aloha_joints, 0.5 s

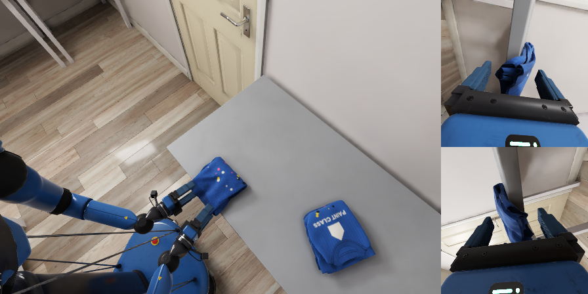R joints -40 -28 106 -92 -25 9, 420 -54 3, 95 25 -17, -18 0 -98, 94. L joints -52 -23 103 -86 -51 6, 422 63 -1, 99 1 -17, 17 0 99, 94. Torso joints 616. Base. Camera 407 -294 985, 20 39 -90, 78 -62 -9
[-0.901, -0.405, 1.791, -1.501, -0.893, 0.104, 1.00, -0.692, -0.488, 1.855, -1.599, -0.430, 0.161, 1.00, 0.616, 0.000, 0.000, 0.000]

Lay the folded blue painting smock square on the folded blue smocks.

[-0.824, -0.372, 1.773, -1.495, -0.817, 0.075, 1.00, -0.636, -0.448, 1.836, -1.558, -0.376, 0.105, 1.00, 0.616, 0.000, 0.000, 0.000]
